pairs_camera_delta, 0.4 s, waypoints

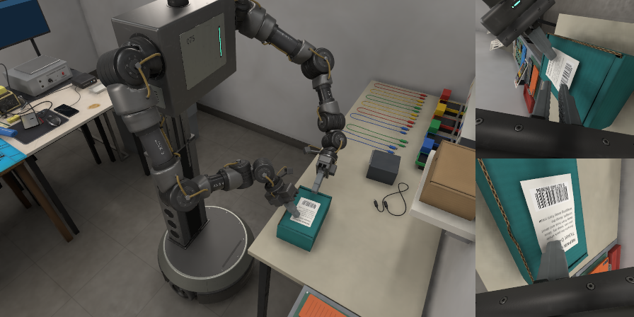R 210 199 1122, 58 77 27, 64 -24 -73, 0. L 288 116 1158, -42 87 -26, 25 39 89, 13. Base. Camera 997, -2 -74 -68

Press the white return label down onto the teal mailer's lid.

R: position x=+0 y=+5 z=+5 rotation rx=+0.6 ry=-0.7 rz=+0.4 | L: position x=-30 y=+48 z=-51 rotation rx=+8.9 ry=+3.1 rz=-3.4 | base forward=+0 left=+0 turn_left=+0.0
